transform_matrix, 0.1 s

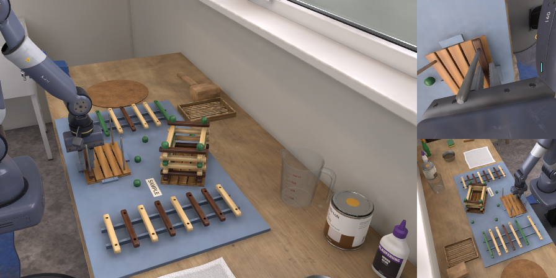R 326 25 43, 0 0 -100, -100 0 0, 15. Base. Camera 237 -1071 794, 36 77 -53, 91 -41 2
matrix: 0.003 -1.000 0.000 0.326 -1.000 -0.003 0.004 0.025 -0.004 0.000 -1.000 0.043; gripper: 0.015
base: 0.000 0.000 0.000

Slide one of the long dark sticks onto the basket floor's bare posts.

matrix: 0.003 -1.000 0.003 0.326 -1.000 -0.003 0.005 0.025 -0.005 -0.003 -1.000 0.037; gripper: 0.000
